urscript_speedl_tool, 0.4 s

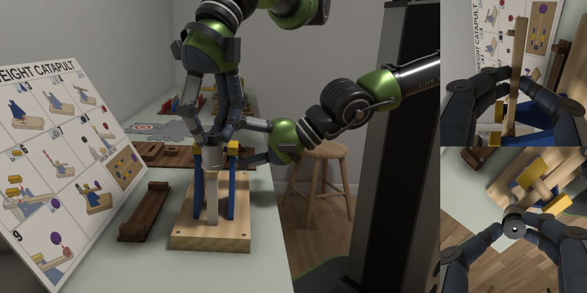R -12 131 466, 0 100 0, 67 0 74, 22, tips 0 -21 145, 12 18 147, -12 19 147. L 5 189 602, -100 4 7, 4 100 0, 5, tips 0 12 145, 12 -10 147, -12 -10 147. Base. Camera 1069, 0 31 95, 100 0 0

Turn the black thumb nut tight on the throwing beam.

speedl(in_tool([0.002, 0.001, 0.000, -0.01, -0.01, 1.82]), a=5) # right
rq_move(249) # right
set_thumb([0.000, 0.032, -0.014]) # right
set_index([0.000, -0.023, -0.008]) # right
set_middle([0.000, -0.024, -0.009]) # right
speedl(in_tool([0.000, 0.000, 0.000, 0.00, 0.00, 0.00]), a=5) # left
rq_move(255) # left
set_thumb([0.000, 0.000, 0.000]) # left
set_index([0.000, 0.000, 0.000]) # left
set_middle([0.000, 0.000, 0.000]) # left
set_base([0.000, 0.000, 0.000])
